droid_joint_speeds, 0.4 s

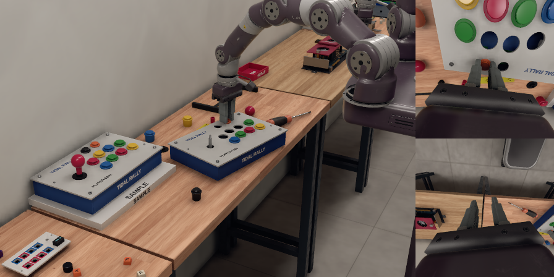R joints 51 1 32 111 0 36 -66, 252 -426 252, 1 0 -100, -26 97 0, 32. L joints -15 59 22 58 0 41 0, 544 54 75, 1 0 -100, 26 96 0, 20. Torso joints 838. Base. Camera -302 1646 893, 45 -78 -44, -87 -50 -1

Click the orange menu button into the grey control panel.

[0.00, -0.01, 0.00, 0.00, 0.00, 0.00, -0.01, 0.66, 0.00, -0.05, 0.00, 0.03, 0.00, 0.01, 0.00, 1.00, -0.001, 0.000, 0.000, 0.000]
